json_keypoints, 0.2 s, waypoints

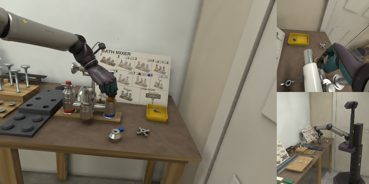R 640 -8 126, 28 -13 -95, -31 -95 4, 9, tips 15 30 123, 16 62 126, 7 45 63, -10 42 56, -22 41 51. Base. Camera 35 -284 407, 90 23 -36, 29 -95 12
{"arm": {"points": [605.4, 7.7, 240.3, 644.0, 5.9, 125.7, 635.1, -21.9, 126.9], "thumb": [14.8, 29.7, 123.4], "index": [15.7, 62.4, 125.8], "middle": [6.9, 45.5, 63.1], "ring": [-9.7, 41.9, 56.3], "little": [-21.7, 41.4, 50.8]}, "base": [0.0, 0.0, 0.000]}

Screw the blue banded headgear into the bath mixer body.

{"arm": {"points": [603.6, 5.9, 240.4, 642.8, 10.2, 125.7, 634.9, -24.3, 127.2], "thumb": [14.9, 25.6, 123.4], "index": [14.8, 65.7, 124.7], "middle": [6.8, 45.5, 63.1], "ring": [-10.0, 42.3, 56.1], "little": [-20.9, 40.6, 51.4]}, "base": [-0.1, -0.7, 0.000]}
